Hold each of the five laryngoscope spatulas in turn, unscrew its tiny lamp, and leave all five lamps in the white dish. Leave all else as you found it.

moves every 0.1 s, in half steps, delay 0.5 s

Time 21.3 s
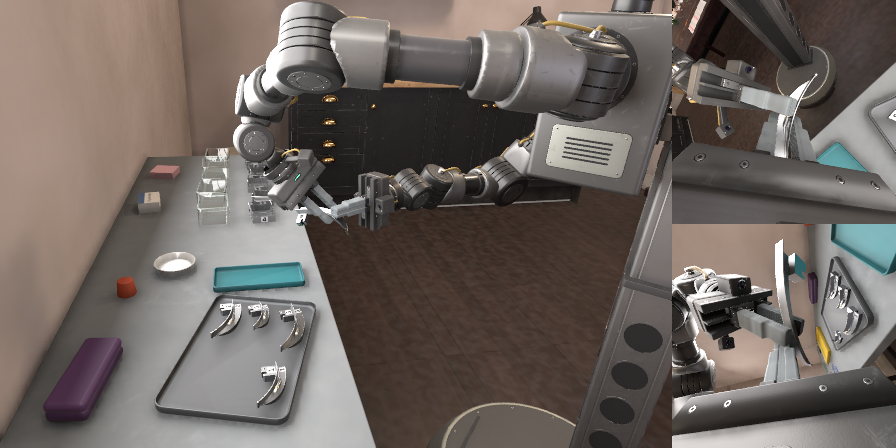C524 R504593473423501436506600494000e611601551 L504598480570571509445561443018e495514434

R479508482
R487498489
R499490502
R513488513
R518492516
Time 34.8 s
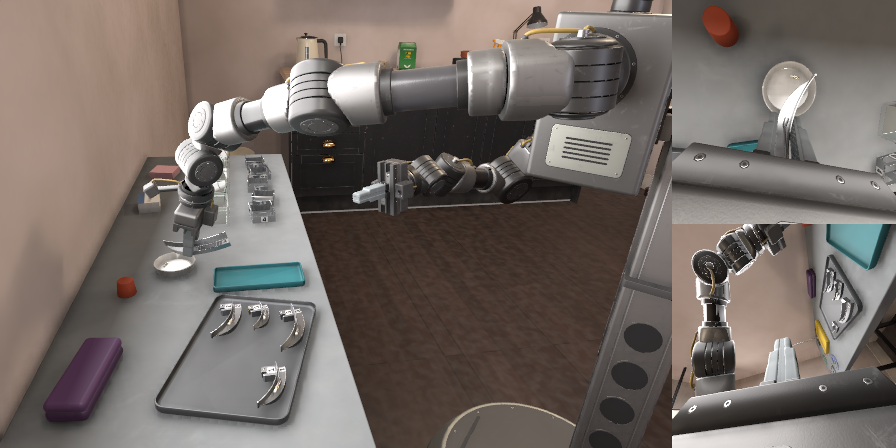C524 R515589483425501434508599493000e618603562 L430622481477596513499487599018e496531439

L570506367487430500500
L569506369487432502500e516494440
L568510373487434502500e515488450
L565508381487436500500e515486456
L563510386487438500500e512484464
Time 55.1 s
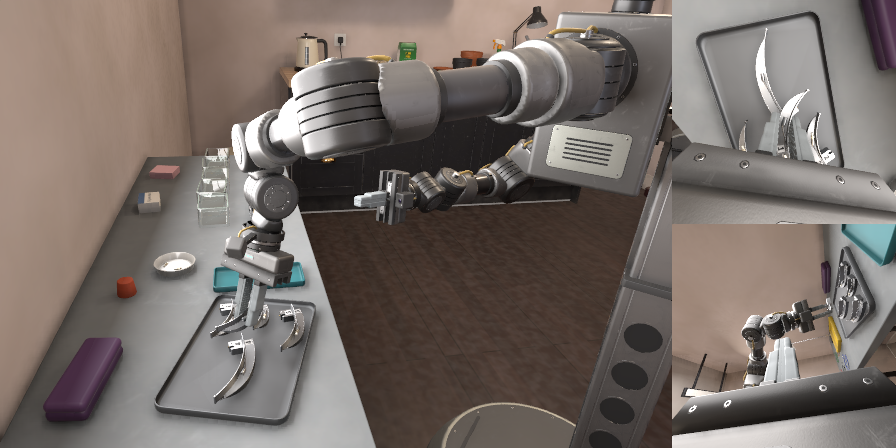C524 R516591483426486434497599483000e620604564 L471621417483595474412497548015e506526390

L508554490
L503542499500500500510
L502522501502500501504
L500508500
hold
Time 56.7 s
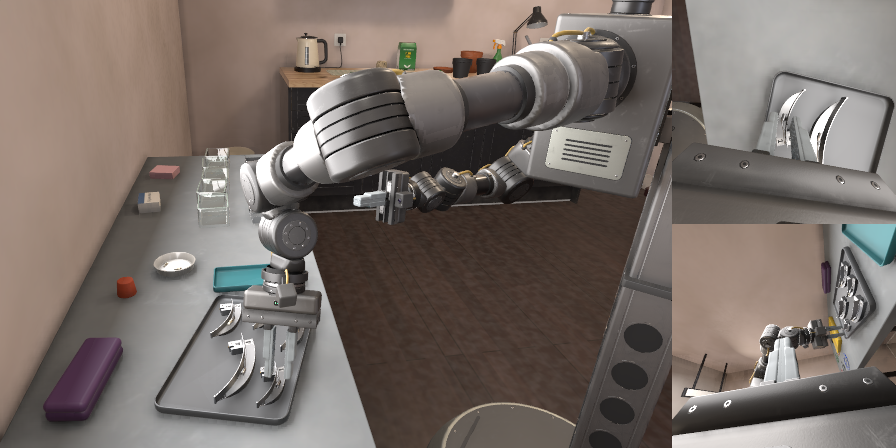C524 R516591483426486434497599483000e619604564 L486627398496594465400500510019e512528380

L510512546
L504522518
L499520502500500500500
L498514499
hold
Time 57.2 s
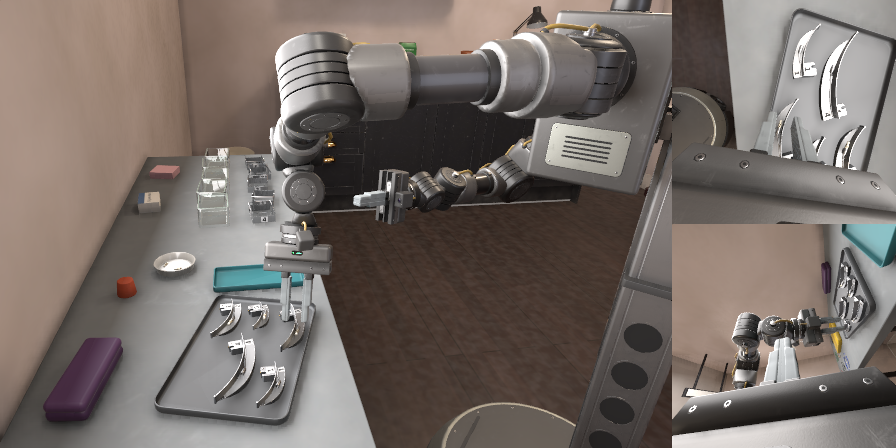C524 R516591483426486434497599483000e620603564 L490624429497592461400500508022e498522410

hold
hold
hold
L497500497500502500500
L496502494
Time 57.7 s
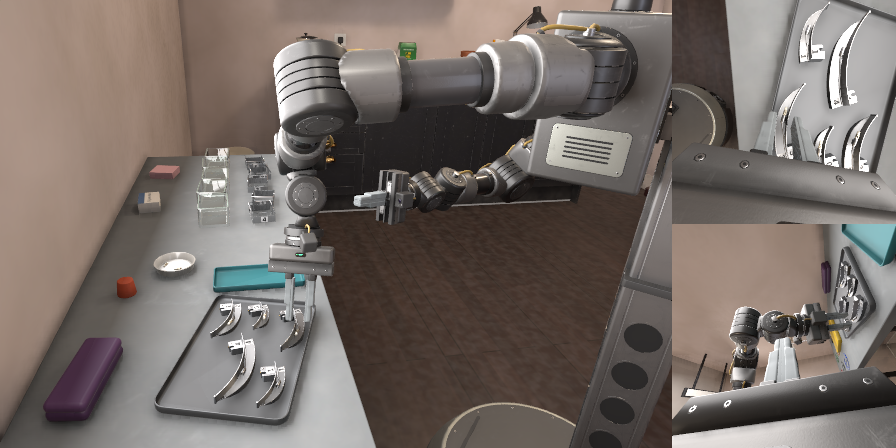C524 R516591483426486434497599483000e620603564 L490628431497592461400500508022e497525413

L496510494500502500500
L499516497
L500518500
L502514501
L500508500
hold
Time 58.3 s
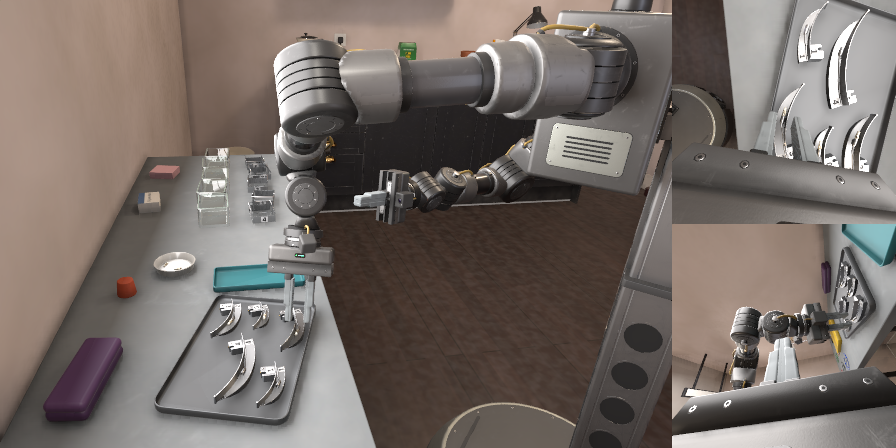C524 R516591483426486434497599483000e620603564 L490628431497592461400500509022e498525413

hold
L502500501500500500485
hold
hold
hold
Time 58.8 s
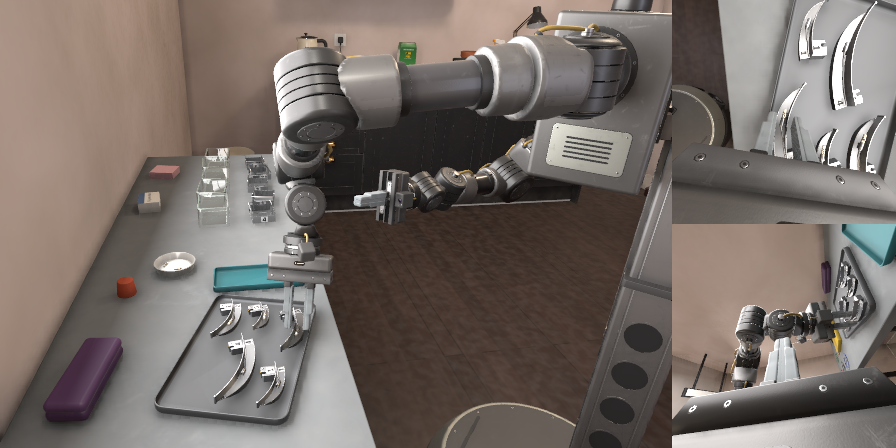C524 R516591483426486434497599483000e620603564 L490631431497592461400500509022e497527413

L497500501
L492500504
L487500506500500500511
hold
L497500503
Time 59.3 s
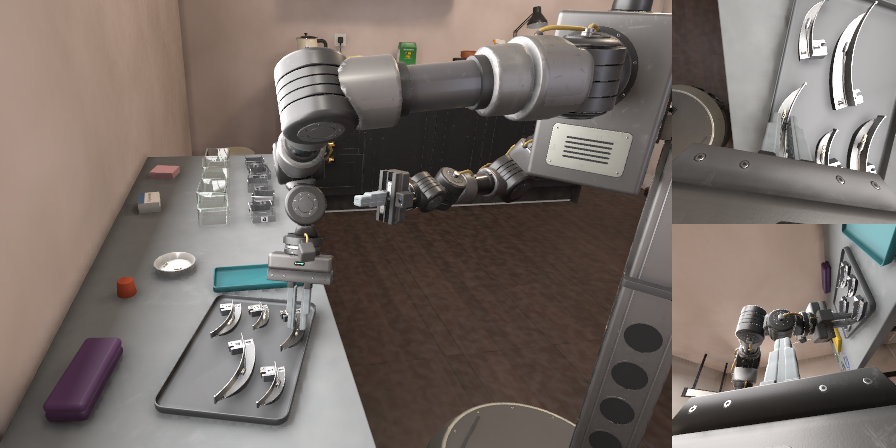C524 R516591483426486434497599483000e620603564 L490631431497592461400500509010e497527413

hold
hold
hold
L503500505500498500500
L504504508500496500500
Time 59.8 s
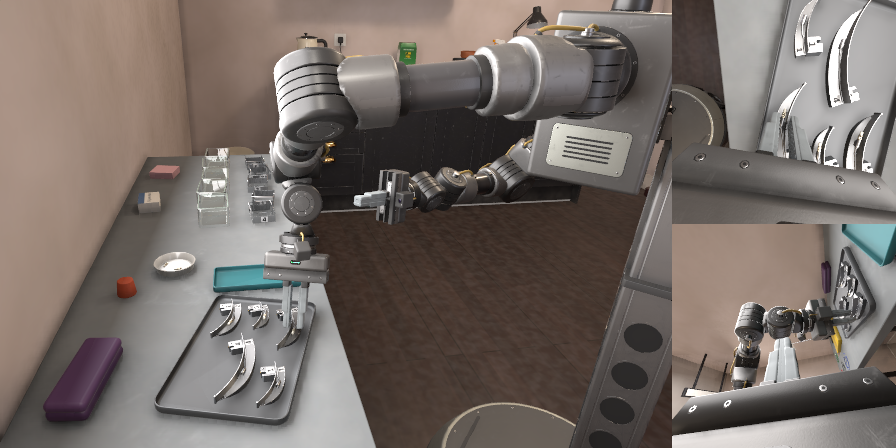C524 R516591483426486434497599483000e620603564 L488631431497592461400500509020e497527414

L504508506500496500500
L501514503
L500516500
L500514500
hold
hold
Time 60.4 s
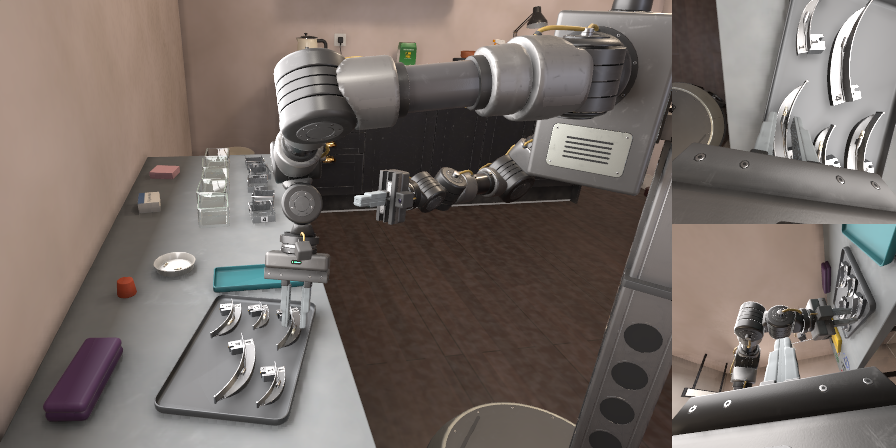C524 R516591483426486434497599483000e620603564 L488632432497592461400500507021e497528416

L500502500500500500479
hold
hold
hold
hold
hold
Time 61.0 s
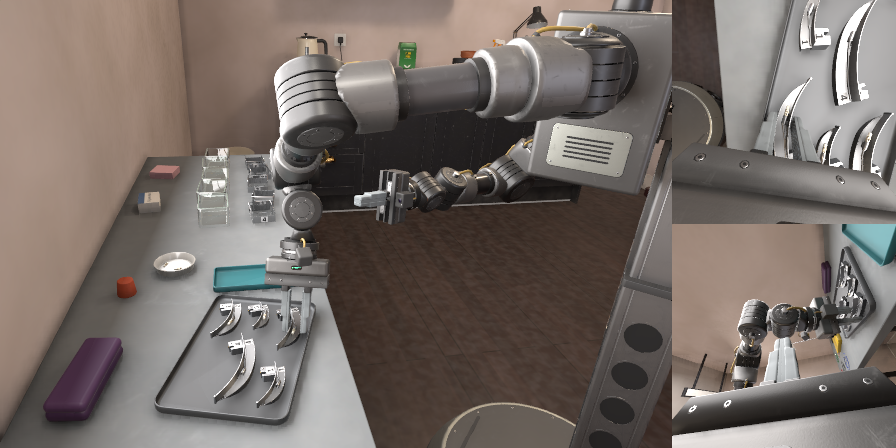C524 R516591483426486434497599483000e620603564 L488635432497592461400500507021e497530416

L500472500
L503440505500498500500e498454493
L509408528500486500500e494426513
L520398555501470498500e494412544
L528402585500454494500e495412578
L534414606500444487500e497428583
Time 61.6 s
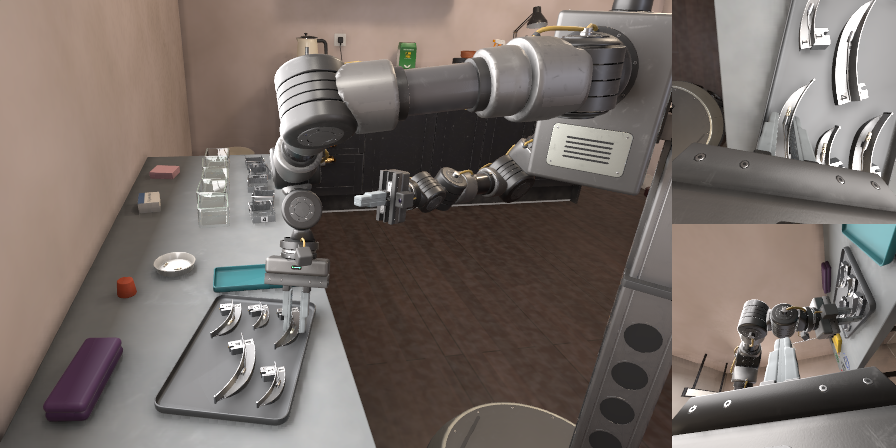C524 R516591483426486434497599483000e620603564 L488634433498592461400500507017e497530416

L536432613503440478500e501452580
L537444611508440469500e502470562
R496498494504500495500 L535456602515446461500
R489496490509500492500 L533464591521452456500
R481496481507500492500 L530474582529458451500
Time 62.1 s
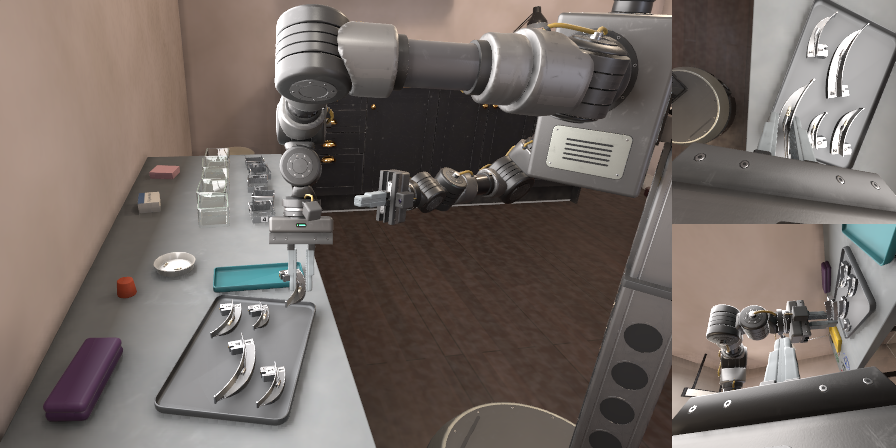C524 R516591483426486434497599483000e620604564 L492613445508592463401502485017e496510427

R474500477 L524480573531462451500
R471504473 L519486557528470459500
R473502474 L514488540523478470500
R482502484 L509494522515488482500
hold
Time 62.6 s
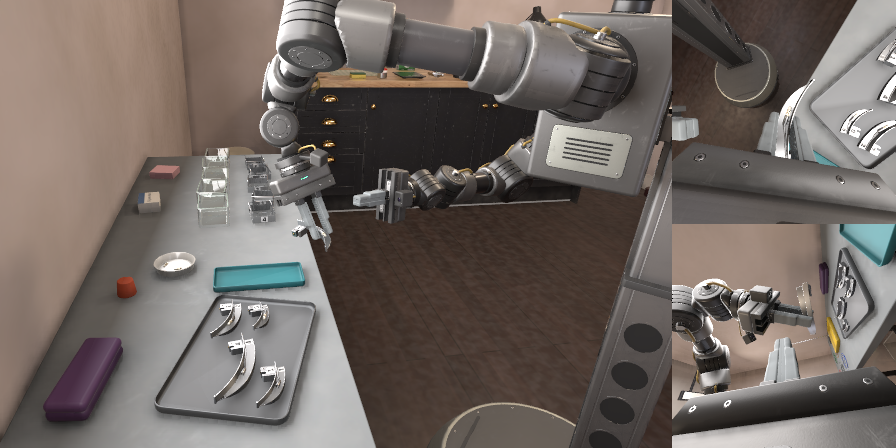C524 R515590482426490434499599485000e618603564 L500601467544588480420528448017e496507435

hold
hold
hold
R489504494503504503500
R480508489505508504500
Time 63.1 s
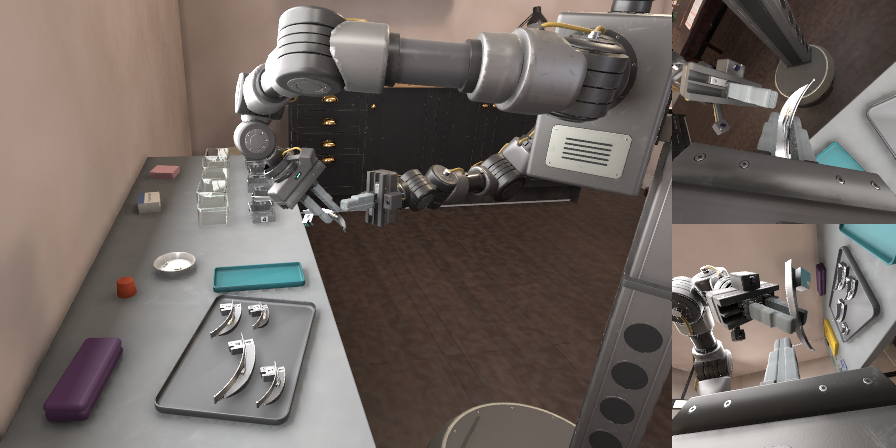C524 R509591476426492433502599487000e612601559 L504598480569571510446561442017e495516432

R483510488503508503500
R491512495502504501500
R496514494
R491518495
R489524490
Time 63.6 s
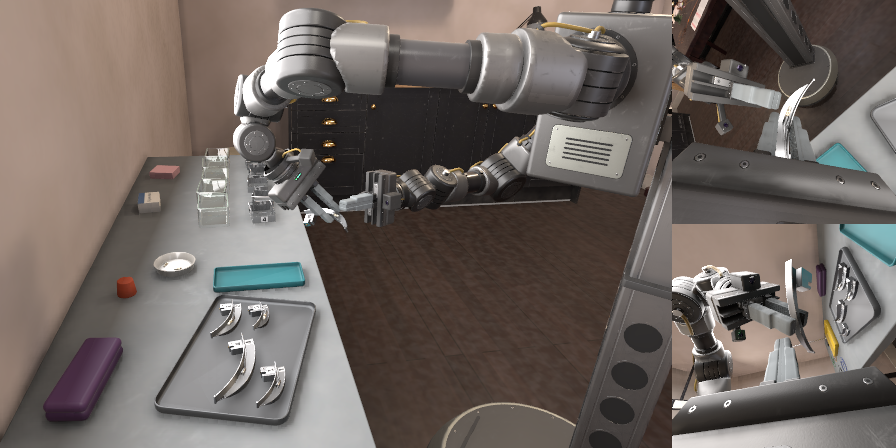C524 R508591476425492434501599487000e612600558 L504598480570571511447561442017e495516432

R484528486 L503494503
R482532485
R483532488
R488534492
R489528494
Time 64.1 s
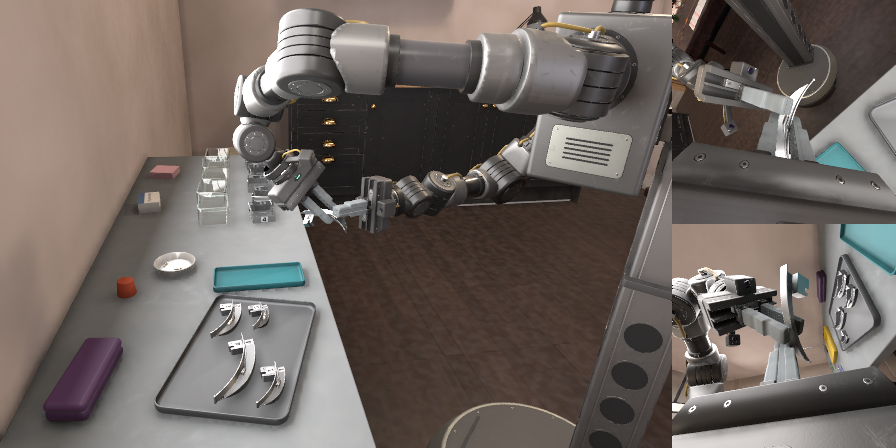C524 R505594474423491436498599489000e610600554 L504599480569572510446561442017e495516432

R494514498
R499498502
R504486506
R508480507
R518486515
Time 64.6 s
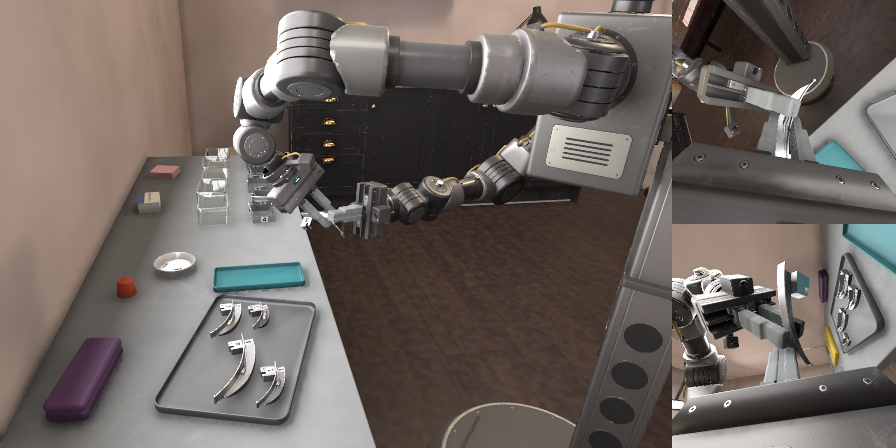C524 R502595472424489436496599488000e609600551 L503600479568573510444559442017e495517432

R528494522
R521510518
R503514503
R482512484
R471504473
